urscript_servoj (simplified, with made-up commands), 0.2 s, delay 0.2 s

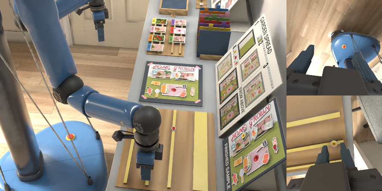R joints 52 8 100 0 -108 -31, 329 -531 45, 0 0 -100, -35 -94 0, 30. L joints 19 -19 125 0 -107 -19, 301 290 36, 0 0 -100, 0 -100 0, 94. Torso joints 650. Base. Camera 168 -1175 953, 17 72 -67, 97 -23 0
right: servoj([0.9021, 0.1420, 1.7406, -0.0019, -1.8819, -0.5491])
right: rq_move(173)
left: servoj([0.3250, -0.3286, 2.1877, -0.0001, -1.8593, -0.3251])
left: rq_move(0)
set_torso([0.650])
set_base([0.000, 0.000, 0.0000])

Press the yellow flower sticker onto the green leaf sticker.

right: servoj([0.8985, 0.1373, 1.6850, -0.0025, -1.8210, -0.5457])
set_base([0.000, 0.000, 0.0004])
